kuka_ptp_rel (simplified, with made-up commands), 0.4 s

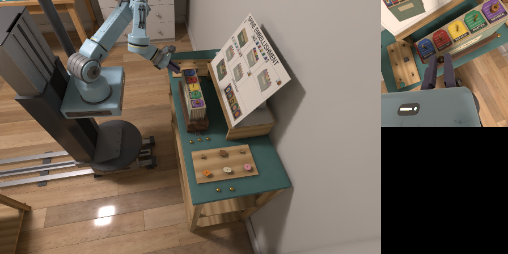R joints -52 66 -111 140 -41 -91 -61, 491 -95 1017, 77 -19 -60, -23 -97 0, 14. Torso joints 457. Base. Camera 459 -832 1670, 8 55 -83, 99 -9 4

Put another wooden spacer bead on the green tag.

PTP_REL {A1 14.58, A2 -3.22, A3 8.05, A4 -8.60, A5 4.40, A6 -4.54, A7 -4.62}
GRIP(9.5)
